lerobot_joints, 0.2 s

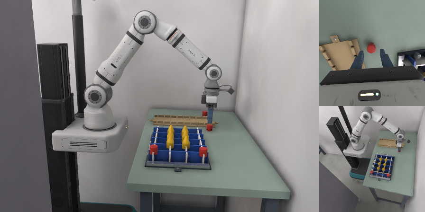R joints 1 29 101 0 50 3, 593 -10 58, 0 0 -100, -7 -100 0, 44. Torso joints 437. Camera 423 -1237 458, -6 96 -27, 100 6 2
{"j1.pos": 1.1, "j2.pos": 28.8, "j3.pos": 101.2, "j4.pos": 0.0, "j5.pos": 49.8, "j6.pos": 3.0, "grip.pos": 40, "t1.pos": 436.9}

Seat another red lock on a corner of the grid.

{"j1.pos": 1.0, "j2.pos": 30.8, "j3.pos": 102.1, "j4.pos": 0.0, "j5.pos": 46.9, "j6.pos": 3.1, "grip.pos": 40, "t1.pos": 436.9}
